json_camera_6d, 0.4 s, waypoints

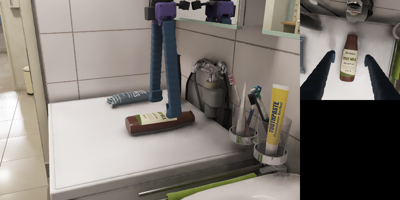R 46 11 907, 3 94 34, 34 31 -89, 125. Camera 404, -1 -94 -34
{"arm": {"position": [0.046, 0.011, 0.907], "rotation": [0.939, -0.148, 0.310, 0.342, 0.312, -0.887], "gripper": 0.125}}

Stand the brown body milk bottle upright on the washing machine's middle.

{"arm": {"position": [0.050, 0.047, 0.924], "rotation": [0.942, -0.154, 0.299, 0.333, 0.314, -0.889], "gripper": 0.125}}
